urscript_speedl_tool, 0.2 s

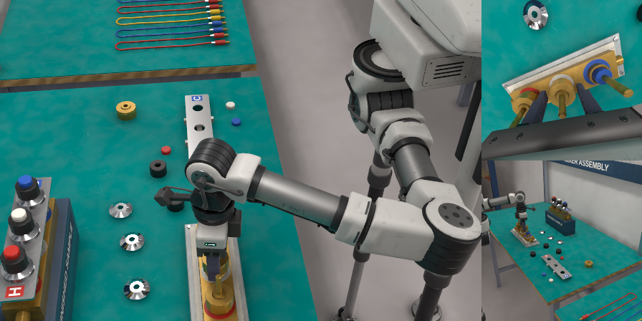R -43 881 712, 1 100 0, 6 0 100, 56. Base. Camera 959, 0 67 74, 100 0 0

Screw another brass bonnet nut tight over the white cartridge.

speedl(in_tool([0.000, 0.000, 0.000, -0.01, 0.01, -1.96]), a=5)
rq_move(125)
set_base([0.000, 0.000, 0.00])
